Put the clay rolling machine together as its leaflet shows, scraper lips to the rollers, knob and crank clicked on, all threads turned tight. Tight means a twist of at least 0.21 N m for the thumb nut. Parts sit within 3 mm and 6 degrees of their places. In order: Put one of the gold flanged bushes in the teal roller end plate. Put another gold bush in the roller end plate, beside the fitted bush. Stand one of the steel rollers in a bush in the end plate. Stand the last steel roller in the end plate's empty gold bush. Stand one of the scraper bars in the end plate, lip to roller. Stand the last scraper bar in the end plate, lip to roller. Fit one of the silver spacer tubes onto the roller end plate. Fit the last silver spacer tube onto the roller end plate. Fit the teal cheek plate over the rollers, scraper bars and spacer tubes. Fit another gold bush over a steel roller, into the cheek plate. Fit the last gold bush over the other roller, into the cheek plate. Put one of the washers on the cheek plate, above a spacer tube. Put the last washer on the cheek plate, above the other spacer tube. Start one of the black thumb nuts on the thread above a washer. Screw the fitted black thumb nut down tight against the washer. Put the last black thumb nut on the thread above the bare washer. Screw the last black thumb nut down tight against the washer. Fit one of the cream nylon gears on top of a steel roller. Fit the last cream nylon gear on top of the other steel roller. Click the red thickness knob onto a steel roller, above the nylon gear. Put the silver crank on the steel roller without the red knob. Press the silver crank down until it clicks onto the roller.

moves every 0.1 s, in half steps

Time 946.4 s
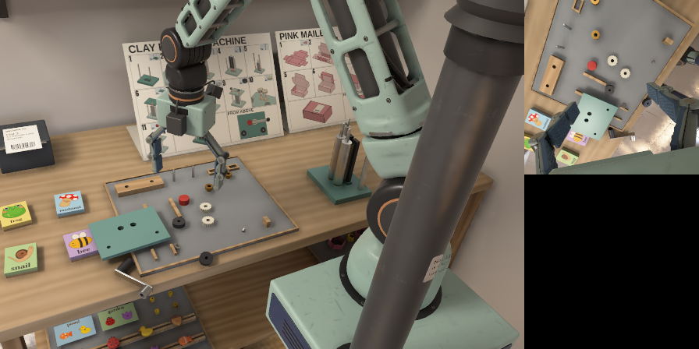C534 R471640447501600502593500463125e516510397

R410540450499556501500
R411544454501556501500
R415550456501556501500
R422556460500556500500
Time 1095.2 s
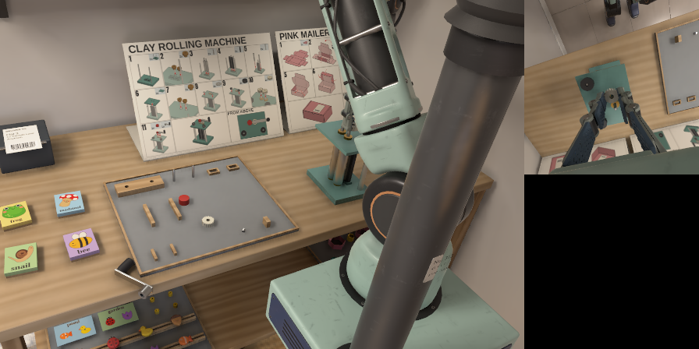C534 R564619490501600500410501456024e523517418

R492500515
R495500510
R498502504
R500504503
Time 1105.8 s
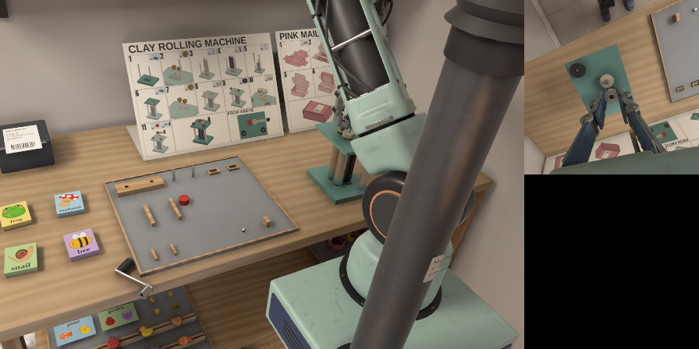C534 R560622498501600500407501464023e521523424

R500516500
R500516500
R500512500
R500508500
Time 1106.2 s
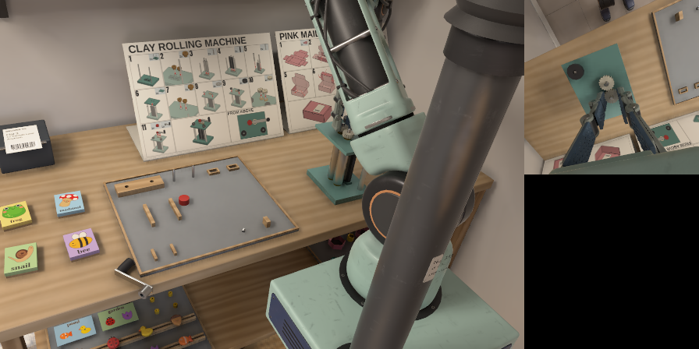C534 R560625498501600500407501464023e521524425

hold
hold
hold
R500500500500500500510
R500500500500502500508
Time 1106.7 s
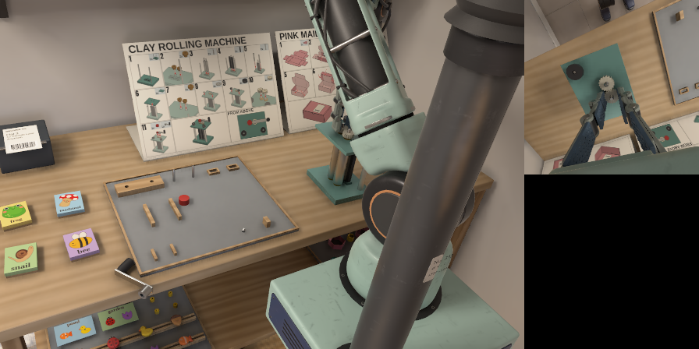C534 R560626498501600500407501464024e521524425

hold
hold
hold
hold
R500476500500498500500
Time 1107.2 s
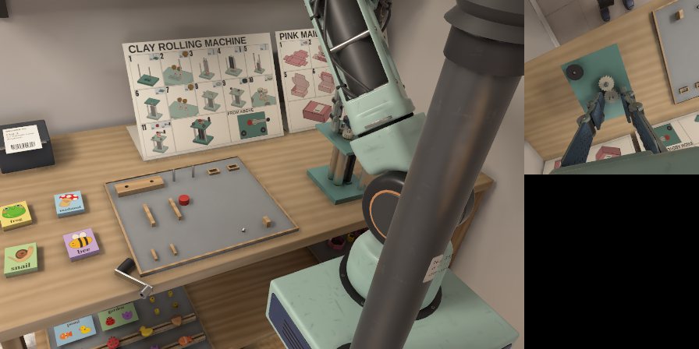C534 R560626498501600500406501465032e521524425

R494456497500496500508e498488483
R476458489500488500500
R451476480500478500500
R427494472500468500500
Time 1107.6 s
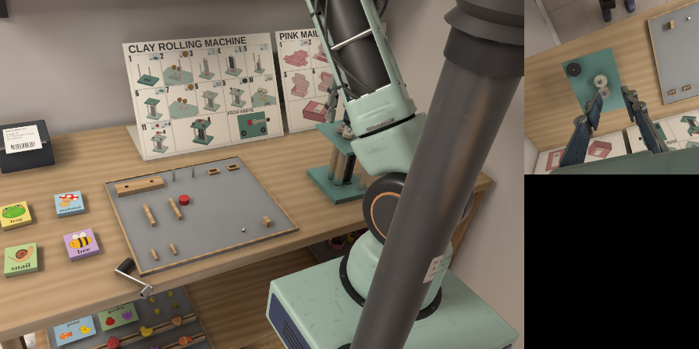C534 R555618496501600501410501456040e519520419

R411506466500462500500
R404516461499460499500
R402522462497460500500
R404526464499458501500
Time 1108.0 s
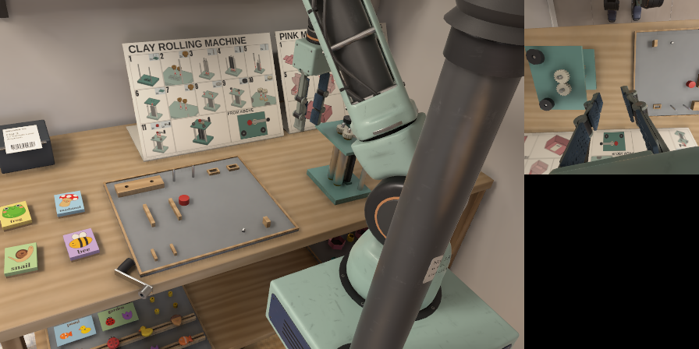C534 R537620489501600501424501435040e514517409

R405530465499458501500
R405532465500460500500
R404532467500460500500
R404534464500460500500e471508478
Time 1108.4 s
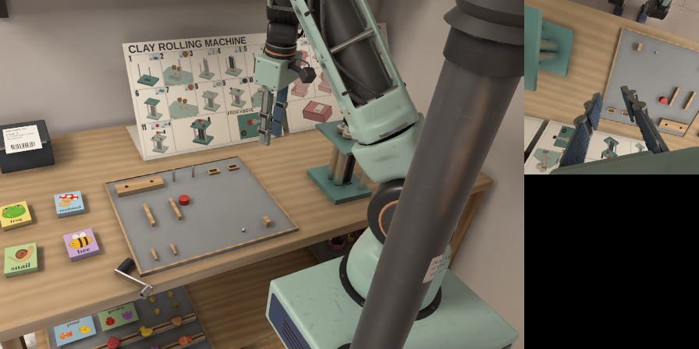C534 R513628481501600500451501413040e510516402

R405538465499460501500e468514483
R405542468499460501500
R405544468501458501500
R408548468501460501500
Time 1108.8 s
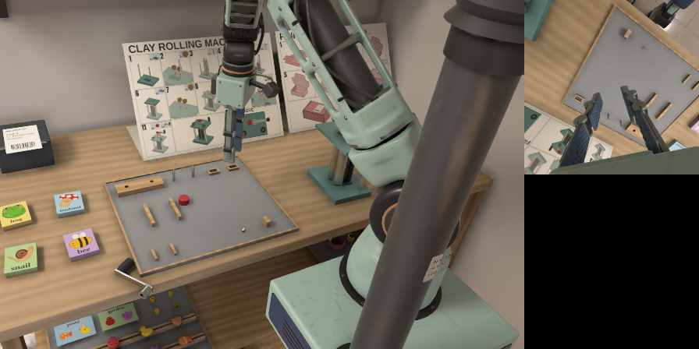C534 R493637474501600500480501402040e503520399

R408552468499460501500
R413560471500460500500
R420566473501460501500
R441566478500466503500
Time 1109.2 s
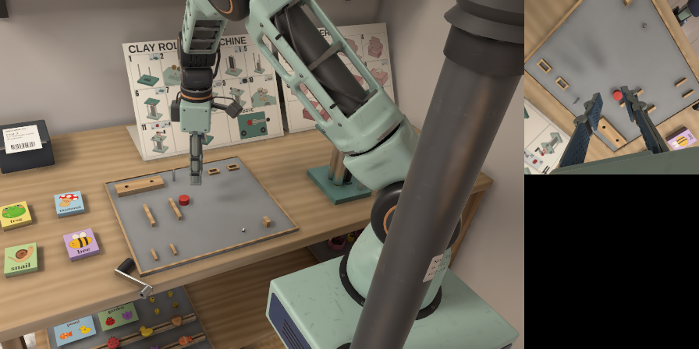C534 R474650467502600500511500401040e495528399

R466556487500474503500
R485534495501486501500
hold
hold
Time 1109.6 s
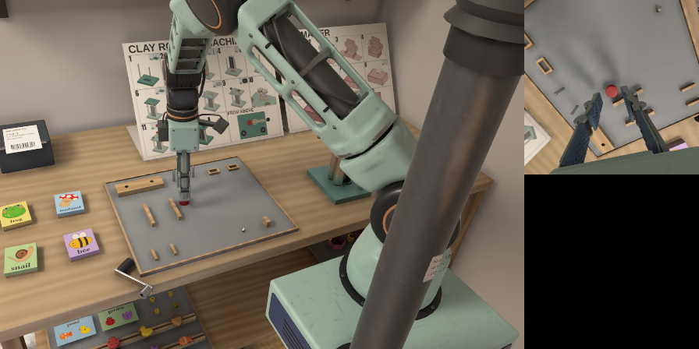C534 R469658465501600501523500403040e492532401

hold
hold
hold
R500514500
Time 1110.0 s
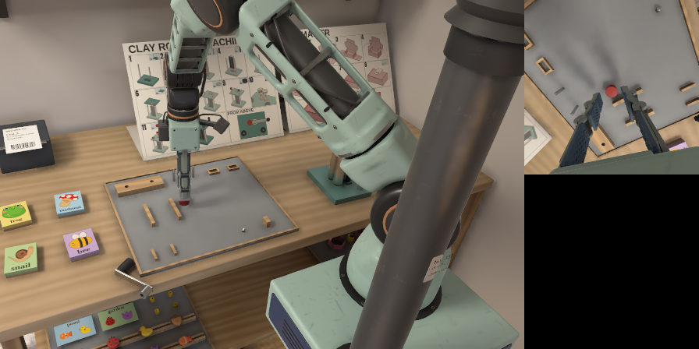C534 R469658465501600501522501403040e492532401

R500528500
R500532500
R501524501
R501512501
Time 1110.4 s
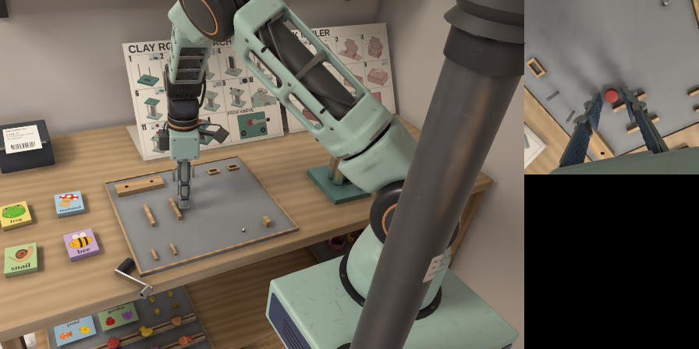C534 R469664465501600501522500403040e491535403

R500504500
hold
R500500497500500500460
hold
R500500500
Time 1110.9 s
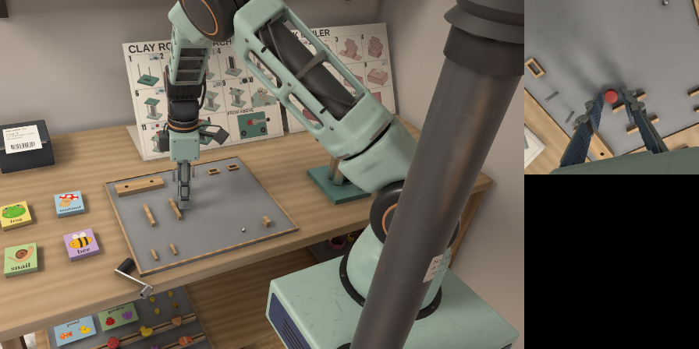C534 R469664465501600501522500403032e491535403

hold
hold
hold
hold
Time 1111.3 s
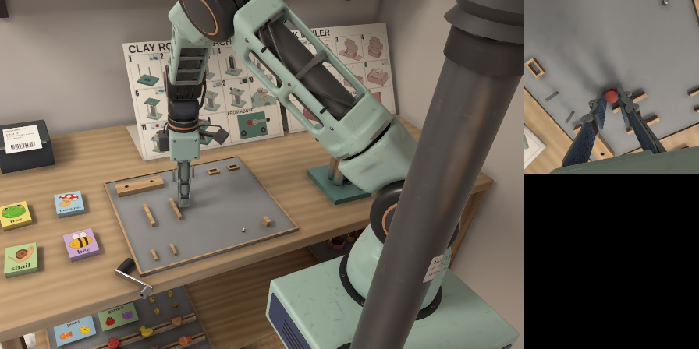C534 R469664465501600501522500403023e491535403

hold
R506472503500506500500
R517442506500514500500
R542424510500524500500
